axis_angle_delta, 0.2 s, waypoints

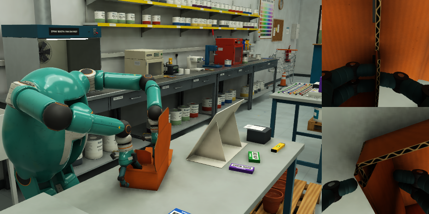R 466 -128 825, 16 2 -99, 14 99 4, 52, tips 0 -33 131, 12 30 131, -12 42 146. L 502 124 834, 12 1 -99, -9 100 0, 0, tips 0 9 128, 12 -6 129, -12 -6 129. Base. Camera 990 -1254 1438, -33 92 -23, 94 34 1

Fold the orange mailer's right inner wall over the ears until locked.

right position: 0.3 0.1 -0.2; rotation: -0.12 -0.50 0.86 4.0; gripper: 2.2; thumb: 0.0 1.6 -0.4; index: 0.0 -1.5 -0.5; middle: 0.0 -2.1 -0.3
left position: -0.3 0.2 -1.1; rotation: 0.44 0.90 -0.07 0.7; thumb: 0.0 -1.2 -0.6; index: 0.0 0.9 -0.5; middle: 0.0 0.9 -0.4
base: 0.0 0.0 0.0
